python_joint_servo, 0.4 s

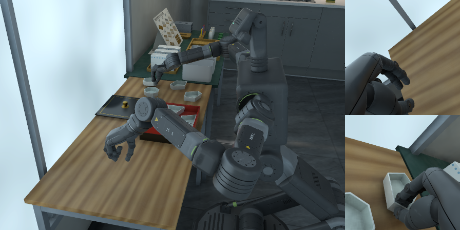R joints 103 71 -108 91 40 -57 81, 588 -529 37, 16 -13 -98, 75 -62 21, 0, tips 15 39 124, 23 52 126, 7 53 125, -10 40 61, -21 40 55. L joints 131 84 -107 120 77 -70 38, 466 372 166, 0 0 -100, -100 0 0, 23, tips 16 -28 125, 24 -66 125, 6 -66 125, -10 -41 66, -21 -39 59. Torso joints 174. Base. Camera 146 1173 797, 17 -86 -49, -98 -21 2
right.servo_j([1.804, 1.241, -1.889, 1.581, 0.700, -0.988, 1.420])
right.gripper.move(0.000)
right.move_thumb(0.015, 0.039, 0.124)
right.move_index(0.023, 0.052, 0.126)
right.move_middle(0.007, 0.053, 0.125)
right.move_ring(-0.010, 0.040, 0.061)
right.move_little(-0.021, 0.040, 0.055)
left.servo_j([2.284, 1.470, -1.874, 2.092, 1.349, -1.219, 0.662])
left.gripper.move(0.023)
left.move_thumb(0.016, -0.028, 0.125)
left.move_index(0.024, -0.066, 0.125)
left.move_middle(0.006, -0.066, 0.125)
left.move_ring(-0.010, -0.041, 0.066)
left.move_little(-0.021, -0.039, 0.059)
torso.move(0.174)
base.move(0.000, 0.000, 0.000)

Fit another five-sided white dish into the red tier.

right.servo_j([1.882, 1.264, -1.817, 1.800, 0.707, -1.236, 1.450])
right.move_thumb(0.017, 0.055, 0.118)
right.move_index(0.021, 0.042, 0.122)
right.move_middle(0.005, 0.045, 0.121)
right.move_ring(-0.009, 0.041, 0.057)
right.move_little(-0.021, 0.041, 0.052)
left.move_middle(0.006, -0.065, 0.125)
